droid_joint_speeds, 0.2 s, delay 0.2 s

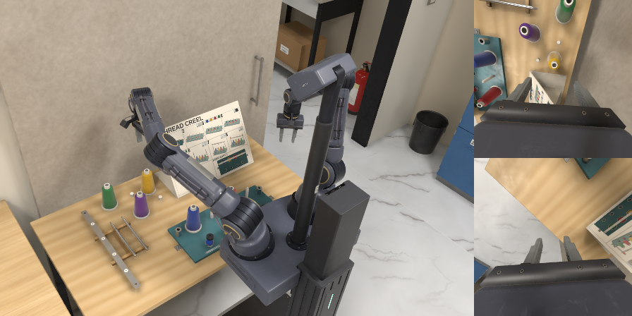R joints -12 19 -33 110 -12 48 29, 395 -333 180, -1 0 -100, 64 77 0, 43. L joints 14 53 42 51 -51 91 -69, 621 235 249, -1 -1 -100, 100 5 -1, 85. Torso joints 573. Base. Camera -703 925 1436, 57 -51 -64, -62 -78 7

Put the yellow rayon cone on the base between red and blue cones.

[0.01, 0.01, 0.00, 0.01, 0.00, -0.02, 0.00, 0.61, 0.17, 0.26, 0.02, 0.18, -0.21, -0.35, 0.02, 0.22, 0.005, 0.000, 0.000, 0.00]
